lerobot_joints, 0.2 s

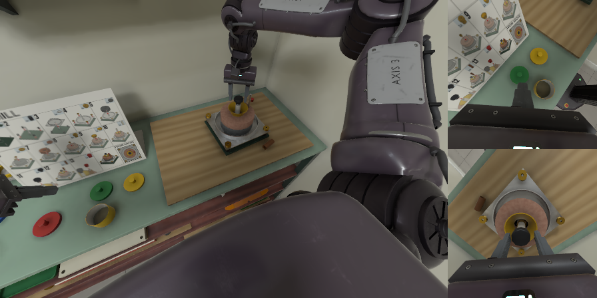R joints 124 40 -127 77 -83 28 159, 558 -324 1060, -1 0 -100, 62 78 -1, 49. L joints 128 83 -126 105 -66 22 -123, 483 341 1016, 25 -43 -87, -87 -50 0, 0. Torso joints 736. Base. Head -27 54. Camera 121 -32 1437, 51 -27 -82, -46 -89 0
{"right_j1.pos": 124.1, "right_j2.pos": 40.1, "right_j3.pos": -127.5, "right_j4.pos": 77.0, "right_j5.pos": -82.8, "right_j6.pos": 27.9, "right_j7.pos": 158.5, "right_grip.pos": 45, "left_j1.pos": 128.3, "left_j2.pos": 82.6, "left_j3.pos": -126.0, "left_j4.pos": 105.3, "left_j5.pos": -65.5, "left_j6.pos": 22.4, "left_j7.pos": -122.7, "left_grip.pos": 0, "t1.pos": 736.1, "forward.pos": 0.0, "left.pos": 0.0, "turn_left.pos": 0.0, "pan.pos": -27.3, "tilt.pos": 54.5}

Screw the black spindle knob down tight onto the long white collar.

{"right_j1.pos": 124.2, "right_j2.pos": 40.4, "right_j3.pos": -127.4, "right_j4.pos": 77.4, "right_j5.pos": -82.7, "right_j6.pos": 27.7, "right_j7.pos": 158.5, "right_grip.pos": 45, "left_j1.pos": 128.4, "left_j2.pos": 82.7, "left_j3.pos": -126.0, "left_j4.pos": 105.4, "left_j5.pos": -65.6, "left_j6.pos": 22.4, "left_j7.pos": -122.7, "left_grip.pos": 0, "t1.pos": 736.1, "forward.pos": -0.1, "left.pos": 0.0, "turn_left.pos": 0.0, "pan.pos": -27.3, "tilt.pos": 54.5}
